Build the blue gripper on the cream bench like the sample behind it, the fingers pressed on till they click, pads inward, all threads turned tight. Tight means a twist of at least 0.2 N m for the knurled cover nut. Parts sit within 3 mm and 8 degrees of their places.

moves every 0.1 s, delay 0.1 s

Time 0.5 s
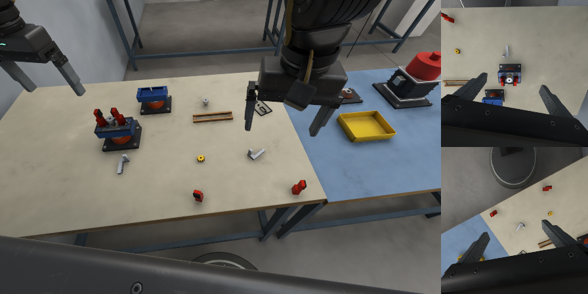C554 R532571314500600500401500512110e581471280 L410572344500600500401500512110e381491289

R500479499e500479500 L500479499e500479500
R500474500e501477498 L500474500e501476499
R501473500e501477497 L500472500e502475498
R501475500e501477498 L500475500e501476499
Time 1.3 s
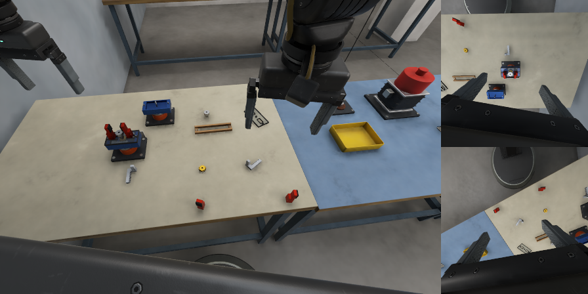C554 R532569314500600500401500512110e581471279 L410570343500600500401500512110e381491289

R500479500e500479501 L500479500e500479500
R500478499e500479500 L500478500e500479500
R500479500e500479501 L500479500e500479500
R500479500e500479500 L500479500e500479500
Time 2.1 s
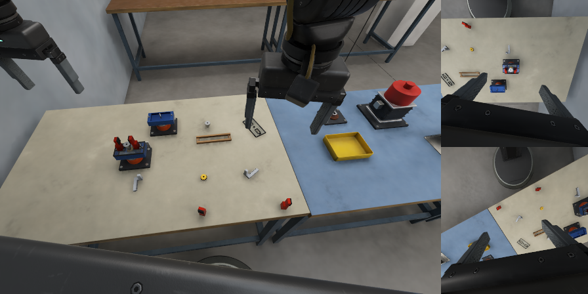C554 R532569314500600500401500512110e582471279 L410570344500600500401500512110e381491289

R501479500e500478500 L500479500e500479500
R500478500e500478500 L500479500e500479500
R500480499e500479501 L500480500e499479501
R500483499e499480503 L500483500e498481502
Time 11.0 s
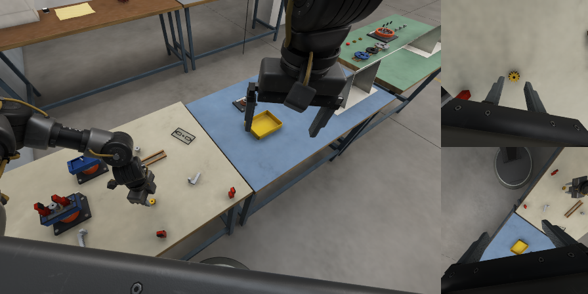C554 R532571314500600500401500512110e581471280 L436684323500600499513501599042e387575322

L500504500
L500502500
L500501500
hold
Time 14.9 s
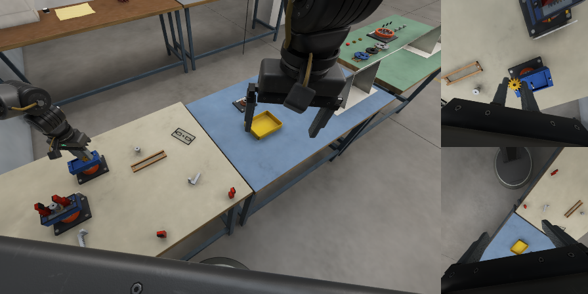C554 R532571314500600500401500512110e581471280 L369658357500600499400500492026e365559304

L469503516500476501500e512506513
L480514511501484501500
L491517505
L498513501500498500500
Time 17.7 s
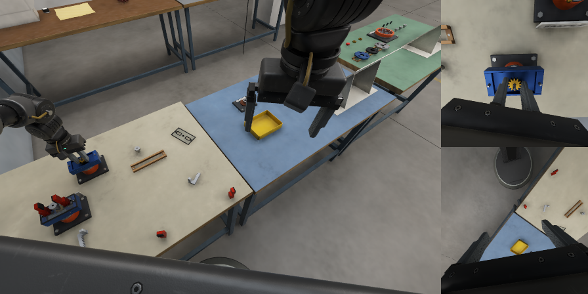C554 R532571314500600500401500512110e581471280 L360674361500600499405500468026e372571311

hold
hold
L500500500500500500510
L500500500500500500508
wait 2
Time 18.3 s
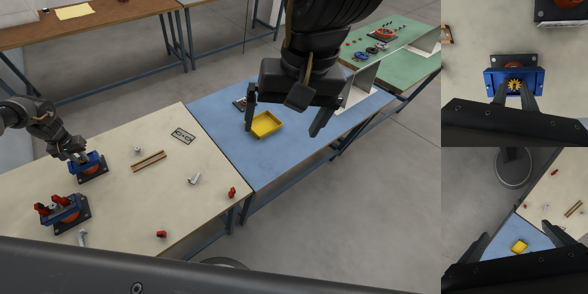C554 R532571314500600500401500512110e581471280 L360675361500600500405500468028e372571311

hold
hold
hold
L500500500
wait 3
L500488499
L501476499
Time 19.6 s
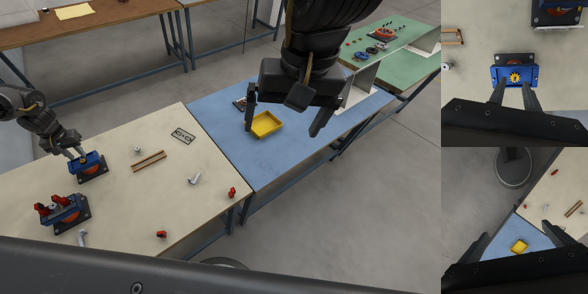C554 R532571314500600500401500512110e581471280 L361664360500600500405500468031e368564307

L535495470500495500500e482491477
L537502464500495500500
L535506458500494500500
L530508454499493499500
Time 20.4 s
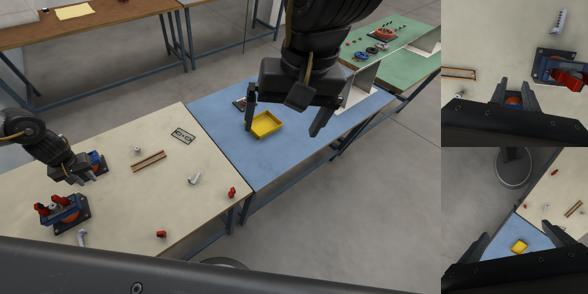C554 R532571314500600500401500512110e581471280 L384665326499600500412500452031e353561284

L498508446499494499500
L493508448499494500500
L489511452500495500500
L487514458500495500500
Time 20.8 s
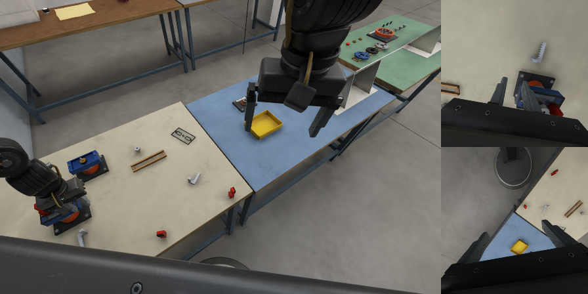C554 R532571314500600500401500512110e581471280 L383668305500600500417500445031e348560270

L489519469
L493522482500498499500
L496520492
L499515498
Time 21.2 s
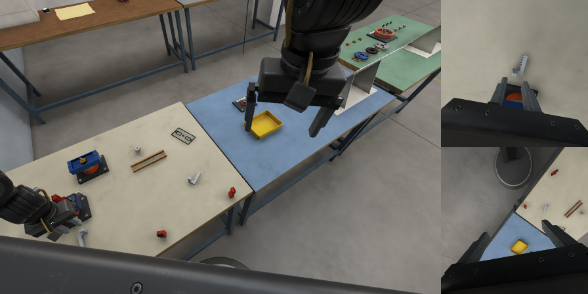C554 R532571314500600500401500512110e581471280 L379675294500600500419500441031e347560267

L501510500
L501507500
hold
L500502500
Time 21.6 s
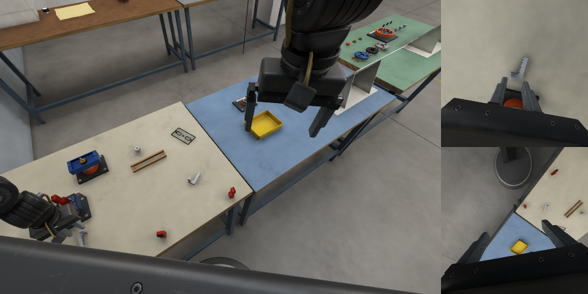C554 R532571314500600500401500512110e581471280 L379680293500600500419500441031e348562268

hold
hold
hold
L502507501
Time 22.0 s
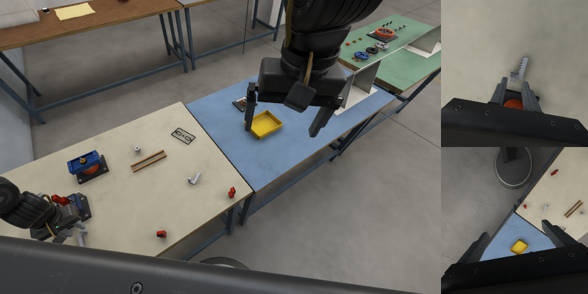C554 R532571314500600500401500512110e581471280 L379681294500600500419500441031e348562269

L503514502e504507513
L502517501
L500514502
L500509499
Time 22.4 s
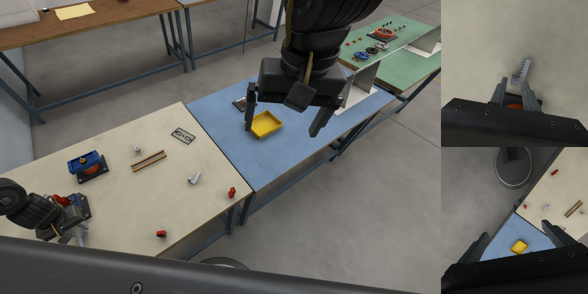C554 R532571314500600500401500512110e581471280 L380686294500600500419500441031e350565273

hold
hold
L501499500500501501470
hold
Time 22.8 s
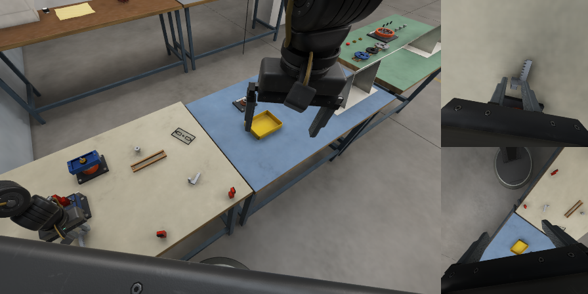C554 R532571314500600500401500512110e581471280 L380687294500600500419500441031e350566274

L500500501500500500500
hold
hold
hold
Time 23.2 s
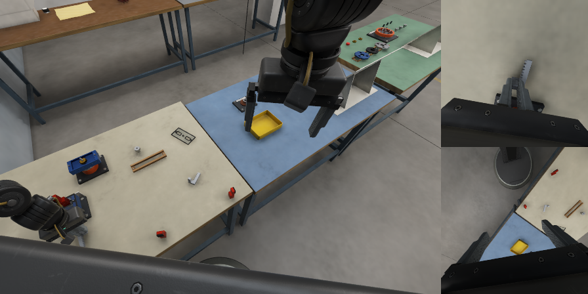C554 R532571314500600500401500512110e581471280 L380687294500600500419500442011e350566274

hold
hold
L501487501
L501474501500501500500
L501465503500502500500
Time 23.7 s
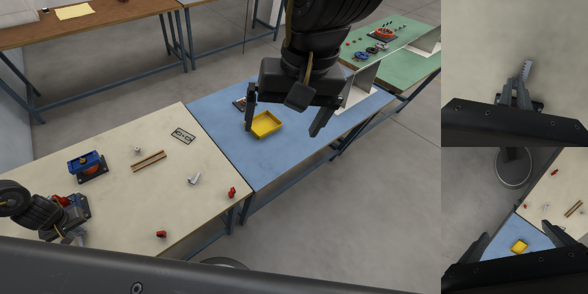C554 R532571313500600500401500512110e581471280 L380684294500600500419500442011e349563271

L502463507500504500500
L502464513500508500500
L503465519500512500500
L504468527499516500500
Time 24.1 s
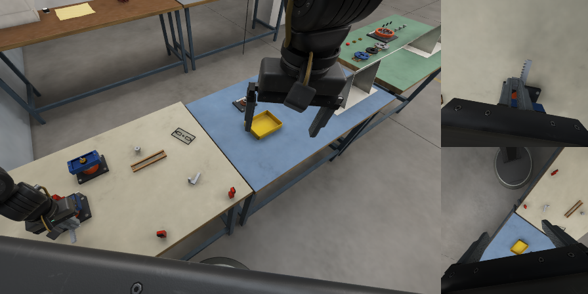C554 R532571314500600500401500512110e581471280 L380671297500600500415500447011e347558267

L504471535499521500500
L503476542500526500500
L502481547500529500500
L499486552500532501500e511500536
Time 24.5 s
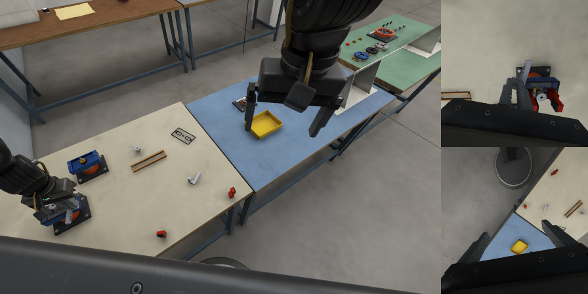C554 R532571314500600500401500512110e581471280 L382659310500600500404500473011e348557271

L495491555500535501500
L491494557500537500500
L488497557500538500500
L484497556501537500500
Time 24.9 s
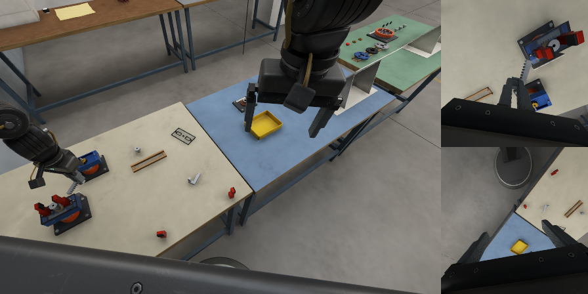C554 R532572314500600500401500512110e581471280 L379655335501600499404501528011e355558290

L480498555501537501500e522500537
L477502550501535501500e524500539
L476506546501532501500e527502538
L480514534501524501500
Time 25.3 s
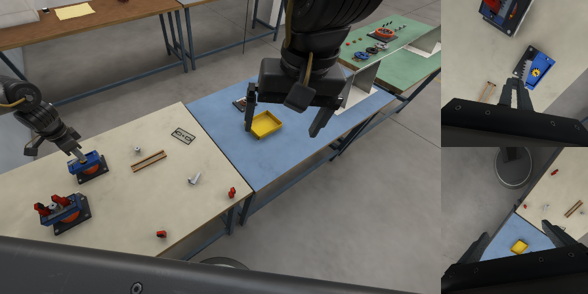C554 R532571314500600500401500512110e581471280 L371654357501600499430501572011e366558305

L487520521501515501500
L493520508
L497514502500502501500
L499510499
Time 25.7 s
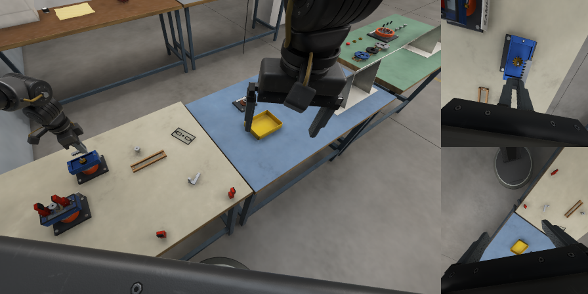C554 R532571313500600500401500512110e581471280 L366662365500600500445500583011e372563311

L500508499
L500505499
L500503500
hold
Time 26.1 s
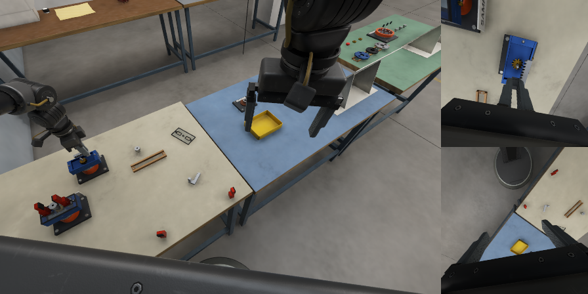C554 R532571314500600500401500512110e581471280 L366665365500600500445500584011e372565312

hold
hold
hold
hold
L500502499505501503500
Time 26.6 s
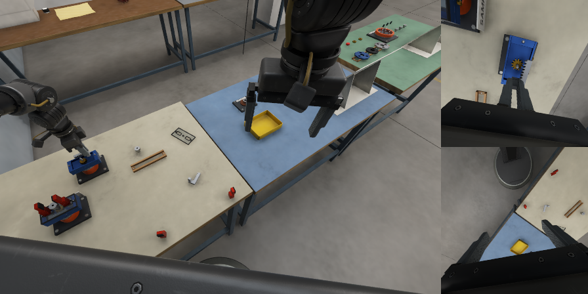C554 R532571314500600500401500512110e581471280 L366665365500600500445500584011e373565312

L500505498509501505500
L500506497511500507500
L500506498512500507500
L501506499510500506500
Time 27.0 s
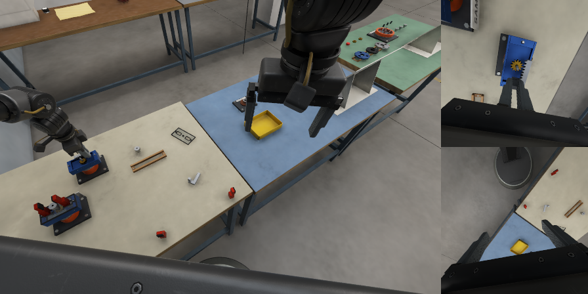C554 R532571314500600500401500512110e581471280 L366667365492599512446486583011e366565304

L501505499507500505500
L501503500504500503500
L500502499
L501501499
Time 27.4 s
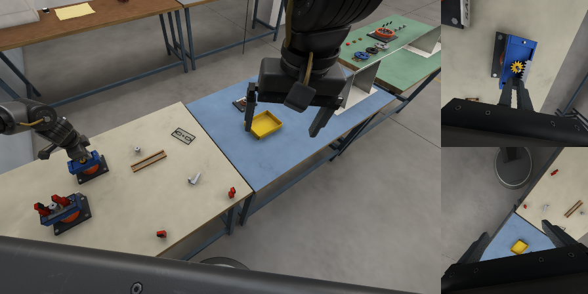C554 R532571314500600500401500512110e581471280 L366669364486597520447476581011e364566301

L501500498
L501500499499500499500
L500500500497500498500
L500501501494500496500
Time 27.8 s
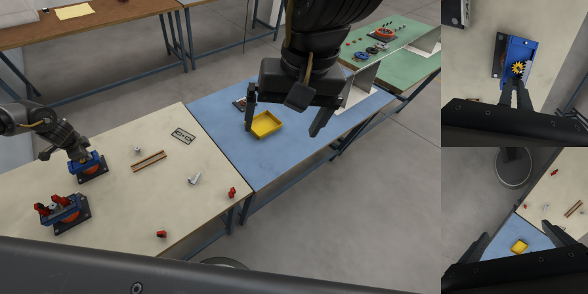C554 R532571314500600500401500512110e581471280 L367670364487597519447477582011e364566302

L500501501492500494500
L500502502490500494500
L499502502490500494500
L499501501492500495500
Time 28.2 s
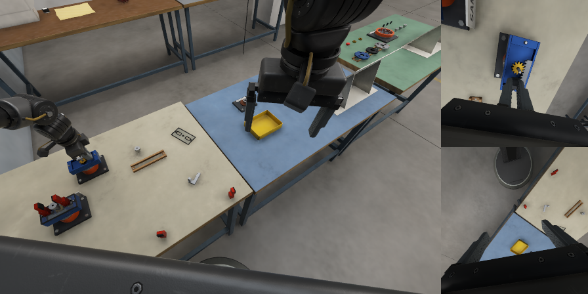C554 R532571314500600500401500512110e581471280 L366670364494599509446489583011e368567307

L499501500494500497500
L500501500
L500500500499500500500
hold
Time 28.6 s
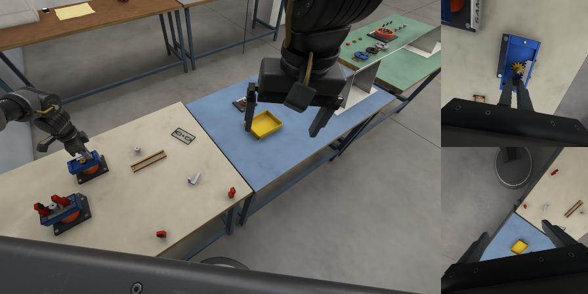C554 R532571314500600500401500512110e581471280 L366671365499600500446499584011e374569313

hold
hold
L500501500500500500510
L500501500500500500509
hold
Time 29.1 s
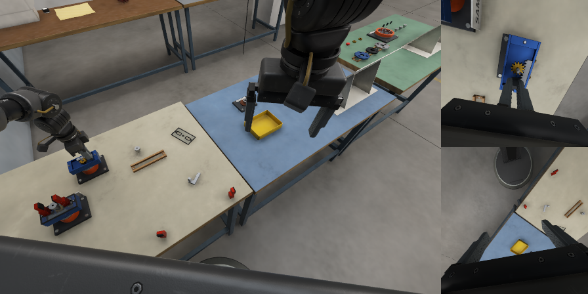C554 R532571314500600500401500512110e581471280 L366671365500600500446500584012e374569313

hold
hold
hold
L500487500
L502476499500501500500
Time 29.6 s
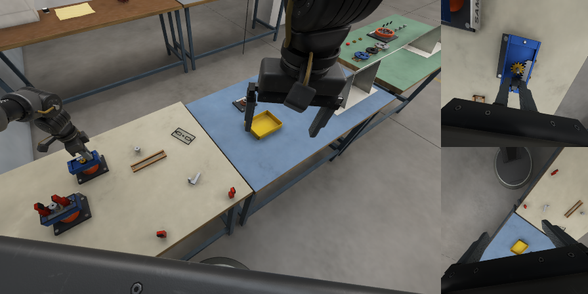C554 R532571314500600500401500512110e581471280 L366671365500600500446500584020e373568312

L508470498500506500500
L517474496500512500510e491479494
L532483494500522500500
L545494491500530500500
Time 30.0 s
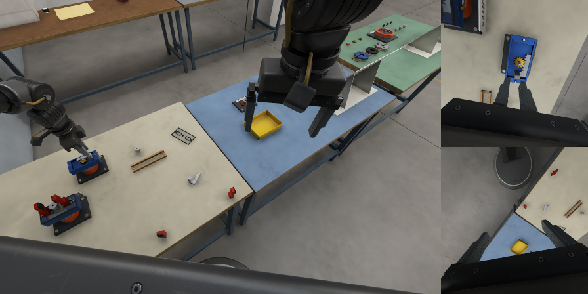C554 R532571314500600500401500512110e581471280 L371660364500600501456499590021e370560310

L552502489499535500500
L555504490499537499500
L555506489500538499500
L555506488500538500500e513499513
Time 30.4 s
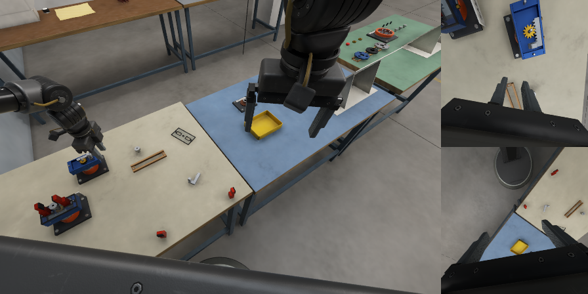C554 R532572314500600500401500512110e581471280 L389660360500600500498500600030e371559311

L555506488500537500500e518499518
L555505489499537500500e521500519
L555506489499537500500e525503521
L555506489500537500500e529502523
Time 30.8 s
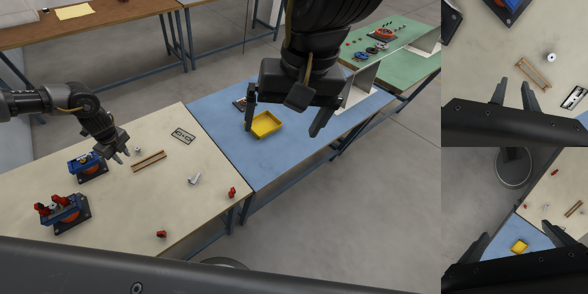C554 R532571314500600500401500512110e581471280 L415663355500600500556500583030e380560320

L555506489500537500500
L555505488500538500500
L554505489500538499500
L554506488500538499500
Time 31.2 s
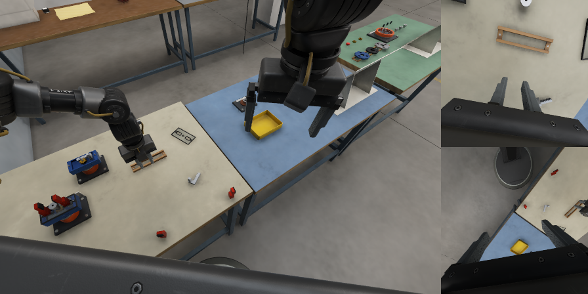C554 R532571314500600500401500512110e581471280 L434665351499600500588500548030e391561327

L555506488500537500500
L555507489500537500500e550503520
L551510490500535500500
L545513491500531500500
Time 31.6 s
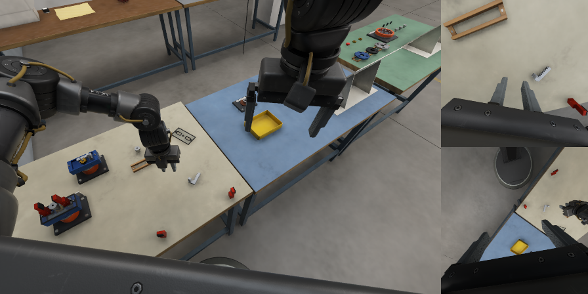C554 R532571314500600500401500512110e581471280 L459668346500600500599500490030e413563337

L532519492500522500500
L520522496500513500500
L508520498500506500500
L502515500
